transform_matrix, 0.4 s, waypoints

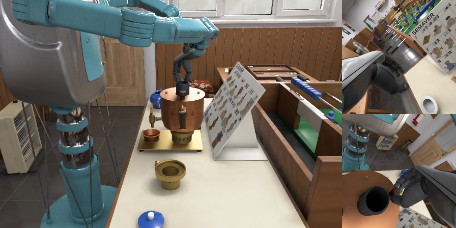R 476 -17 236, 0 -1 -100, -61 79 -1, 18, tips 15 30 123, 23 64 125, 7 63 125. L 534 337 283, 8 0 -100, -100 1 -8, 28, tips 16 -25 124, 24 -68 125, 6 -68 126. Base. Camera 471 -1015 529, -4 92 -40, 100 4 -1
right matrix: -0.793 -0.609 0.000 0.476 -0.609 0.793 -0.012 -0.017 0.007 -0.009 -1.000 0.236; gripper: 0.018; thumb: 0.015 0.030 0.123; index: 0.023 0.064 0.125; middle: 0.007 0.063 0.125
left matrix: -0.013 -0.997 0.082 0.534 -1.000 0.013 -0.001 0.337 0.000 -0.082 -0.997 0.283; gripper: 0.028; thumb: 0.016 -0.025 0.124; index: 0.024 -0.068 0.125; middle: 0.006 -0.068 0.126
base: 0.000 0.000 0.000

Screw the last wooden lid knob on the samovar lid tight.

right matrix: -0.991 0.131 -0.006 0.475 0.131 0.991 -0.002 -0.018 0.006 -0.003 -1.000 0.236; gripper: 0.003; thumb: 0.016 0.037 0.123; index: 0.023 0.058 0.124; middle: 0.006 0.058 0.124
left matrix: -0.013 -0.997 0.082 0.534 -1.000 0.013 0.000 0.336 -0.001 -0.082 -0.997 0.284; gripper: 0.027; thumb: 0.016 -0.026 0.125; index: 0.024 -0.068 0.126
